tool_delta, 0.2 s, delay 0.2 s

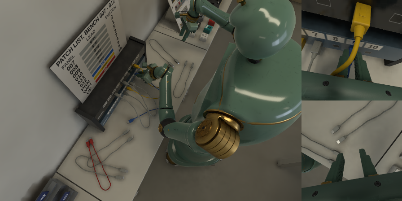R 177 823 785, -23 97 -8, -29 1 96, 33. L -83 917 584, -69 63 35, 47 2 88, 14. Base. Camera 998, -2 91 41, 100 2 0

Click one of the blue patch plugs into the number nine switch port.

R500500500 L499500499500500500511 B500500500
